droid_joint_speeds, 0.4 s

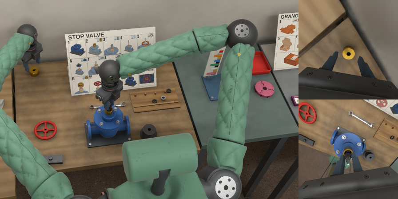R joints 125 26 -114 122 -66 69 53, 578 21 998, 0 0 -100, 53 -85 0, 22. L joints 99 31 -113 63 -75 77 -115, 1005 292 841, 1 0 -100, 59 -80 0, 62. Torso joints 552. Base. Camera -459 309 2437, 56 -25 -79, -29 -95 10

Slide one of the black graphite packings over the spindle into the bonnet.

[-0.03, -0.01, -0.03, 0.02, -0.06, -0.04, 0.03, 0.89, 0.00, 0.00, 0.00, 0.00, 0.00, 0.00, 0.00, 0.44, 0.000, 0.000, 0.000, 0.000]
